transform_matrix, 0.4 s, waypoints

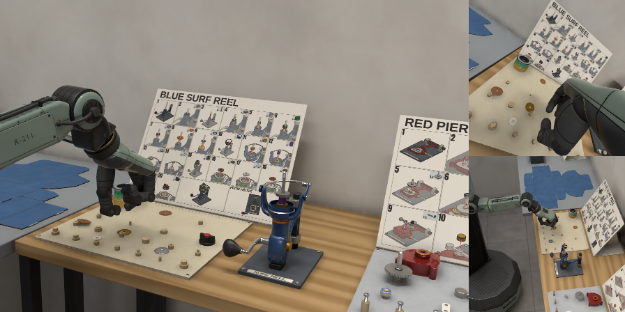R 430 319 62, 0 0 -100, 76 65 0, 6, tips 22 38 129, 24 74 131, 8 52 89, -13 48 80. Base. Camera 360 -660 440, 28 93 -25, 96 -28 5
matrix: -0.650 0.760 0.003 0.430 0.760 0.650 0.002 0.319 0.000 0.004 -1.000 0.062; gripper: 0.006; thumb: 0.022 0.038 0.129; index: 0.024 0.074 0.131; middle: 0.008 0.052 0.089; ring: -0.013 0.048 0.080
base: 0.000 0.000 0.000

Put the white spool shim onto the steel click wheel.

matrix: -0.611 0.792 0.002 0.379 0.792 0.611 0.005 0.349 0.003 0.005 -1.000 0.018; gripper: 0.005; thumb: 0.022 0.039 0.128; index: 0.024 0.075 0.131; middle: 0.008 0.052 0.090; ring: -0.013 0.049 0.079
